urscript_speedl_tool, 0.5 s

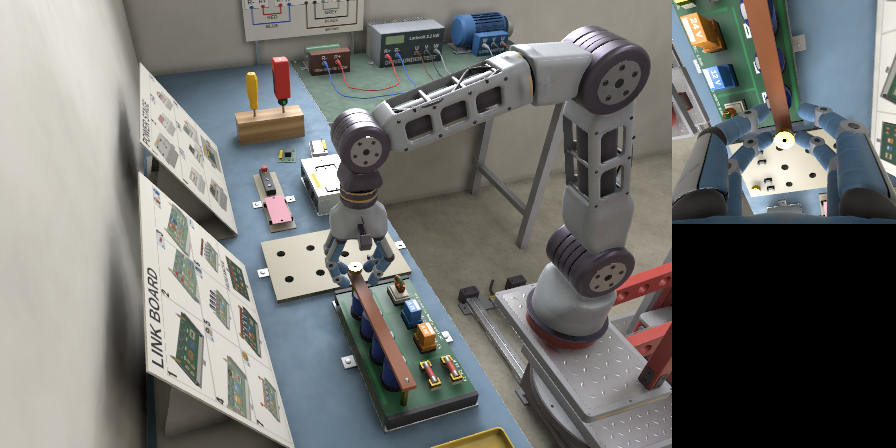R 37 614 643, 1 100 -7, -99 0 -12, 31, tips 18 -24 147, 18 23 147, -18 20 146, -18 -21 146. Base. Camera 715, 0 62 79, 100 0 0

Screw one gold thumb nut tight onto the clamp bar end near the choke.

speedl(in_tool([-0.017, -0.030, -0.002, 0.14, -0.01, -2.08]), a=5)
rq_move(192)
set_thumb([0.000, 0.000, 0.000])
set_index([0.000, 0.000, 0.000])
set_middle([0.000, 0.004, 0.000])
set_ring([0.000, 0.000, 0.000])
set_base([0.000, 0.000, 0.000])
